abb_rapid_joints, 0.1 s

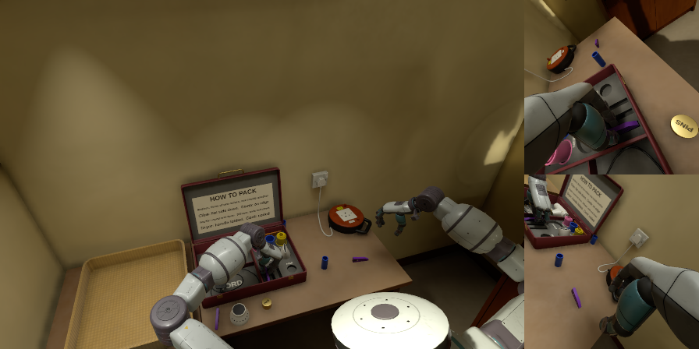R joints 123 80 -71 107 93 -68 1, 708 -445 225, 0 0 -100, 90 44 0, 58, tips 22 19 153, 30 97 155, 5 97 155. L joints 124 42 -88 96 98 -70 -32, 767 112 64, 1 25 -97, -13 96 25, 8, tips 21 -42 154, 30 -70 155, 5 -72 155. Torso joints 274. Base. Camera -149 355 1249, 80 -20 -57, -27 -96 -3
T_ROB_R: MoveAbsJ [123.0,79.8,-70.6,106.6,93.1,-68.4,1.1], vmax, fine, tool0;
T_ROB_R: g_MoveTo 57.6;
T_ROB_R: Set_thumb [21.6,18.7,153.5];
T_ROB_R: Set_index [29.9,96.7,154.6];
T_ROB_R: Set_middle [5.4,96.7,154.8];
T_ROB_L: MoveAbsJ [124.1,41.9,-88.3,95.6,97.7,-69.6,-31.7], vmax, fine, tool0;
T_ROB_L: g_MoveTo 8.3;
T_ROB_L: Set_thumb [21.1,-42.2,153.7];
T_ROB_L: Set_index [29.9,-69.6,155.3];
T_ROB_L: Set_middle [5.4,-72.1,154.7];
Set_torso [274.2];
Set_base [0.0,0.0,0.0];

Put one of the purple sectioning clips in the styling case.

T_ROB_R: Set_thumb [21.7,18.8,153.5];
T_ROB_R: Set_index [29.8,96.8,154.6];
T_ROB_L: MoveAbsJ [124.1,41.9,-88.3,95.6,97.7,-69.6,-31.6], vmax, fine, tool0;
T_ROB_L: g_MoveTo 9.6;
T_ROB_L: Set_thumb [21.1,-41.2,153.7];
T_ROB_L: Set_index [29.8,-69.9,155.2];
T_ROB_L: Set_middle [5.4,-72.6,154.3];
Set_base [-0.1,0.2,0.0];
